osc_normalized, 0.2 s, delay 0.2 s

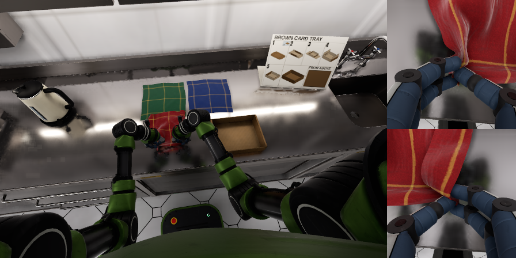R 484 -5 52, 8 5 -100, 10 -99 -5, 0, tips 0 -4 144, 12 7 145, -12 4 146. L 485 129 53, 9 -3 -100, 4 -100 4, 0, tips 0 11 143, 12 2 145, -12 1 144. Base. Camera 98 -9 873, 48 -7 -88, -15 -99 0

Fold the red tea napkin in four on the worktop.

[-0.091, 0.001, -0.034, -0.015, 0.031, 0.005, 1.00, 0.000, 0.000, 0.000, 0.000, 0.000, 0.000, 0.000, 0.000, 0.000, -0.087, -0.002, -0.037, 0.016, 0.028, -0.006, 1.00, 0.000, 0.000, 0.000, 0.000, 0.000, 0.000, 0.000, 0.000, 0.000, 0.000, 0.000, 0.000]
